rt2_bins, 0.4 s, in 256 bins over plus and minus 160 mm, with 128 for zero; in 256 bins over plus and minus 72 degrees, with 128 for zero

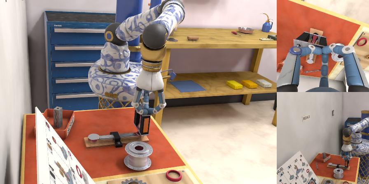R 538 246 118, 1 0 -100, 96 28 1, 6, tips 0 -11 133, 10 0 133, -6 10 133. Base. Camera 1397 366 555, -91 -16 -39, -21 97 9

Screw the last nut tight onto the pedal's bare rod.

0 128 128 128 128 128 43 250 128 128 129 126 131 128 127 125 128 128 128 128
